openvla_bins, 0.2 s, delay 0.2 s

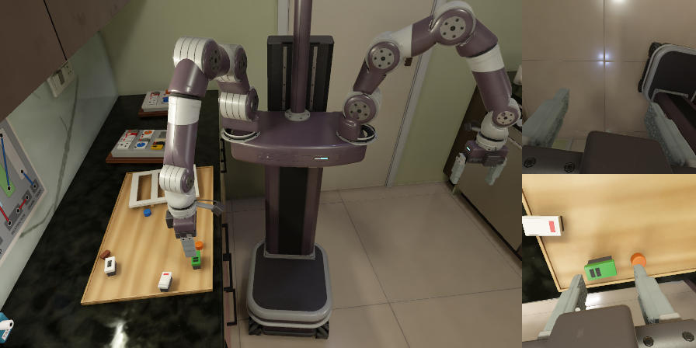R -189 185 892, 1 78 62, -13 -62 78, 59. L 640 15 1003, 2 79 61, -100 -3 6, 94. Base. Camera 770, -2 -79 -61

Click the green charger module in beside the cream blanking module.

129 130 128 128 127 128 160 128 128 128 128 128 128 255 128 128 128
